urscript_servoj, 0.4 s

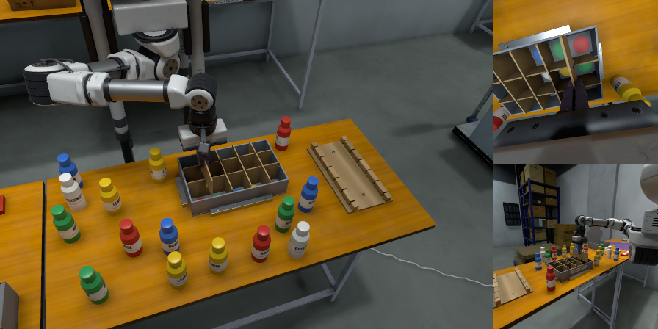R joints 60 106 -75 124 -68 94 68, 612 38 113, 0 0 -100, -1 -100 0, 2. Torso joints 595. Base. Camera 1255 -124 824, -62 28 -73, 34 94 6
servoj([1.0400, 1.8444, -1.3037, 2.1647, -1.1949, 1.6331, 1.1798])
rq_move(250)
set_torso([0.595])
set_base([0.000, 0.000, 0.0000])

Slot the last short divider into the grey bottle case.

servoj([1.0363, 1.7904, -1.3922, 2.2060, -1.2897, 1.5832, 1.1988])
rq_move(255)
set_base([0.000, 0.000, -0.0001])
